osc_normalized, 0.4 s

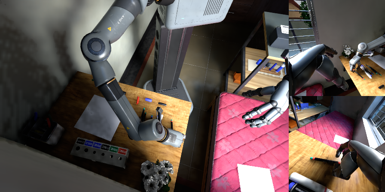R 507 -188 15, -26 8 -96, 53 84 -8, 9, tips 17 29 107, 26 64 109, 6 44 75, -13 40 66. L 522 45 265, -21 -60 -77, -83 52 -18, 96, tips 17 13 122, 29 -106 123, 6 -107 125, -18 -107 121. Base. Camera 686 -356 754, -50 10 -86, 21 98 -1

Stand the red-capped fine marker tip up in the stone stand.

[-0.004, -0.002, -0.137, -0.006, -0.001, 0.006, 0.81, 0.000, 0.000, 0.000, 0.000, 0.000, 0.000, 0.000, 0.000, 0.000, 0.000, 0.000, 0.000, 0.000, 0.000, 0.000, 0.000, 0.000, 0.000, -1.00, 0.000, 0.000, 0.000, 0.000, 0.000, 0.000, 0.000, 0.000, 0.000, 0.000, 0.000, 0.000, 0.000, 0.000, 0.000]
